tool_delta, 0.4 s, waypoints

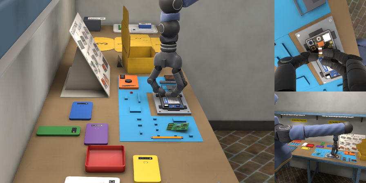R 128 595 1669, 0 100 -1, 91 -1 -42, 8, tips 0 -16 159, 15 15 160, -15 14 160. Base. Camera 622, 1 33 94, 100 -3 0

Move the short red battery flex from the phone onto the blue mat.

R500500505500500500499t500500500i500500501m500500500 B500500500
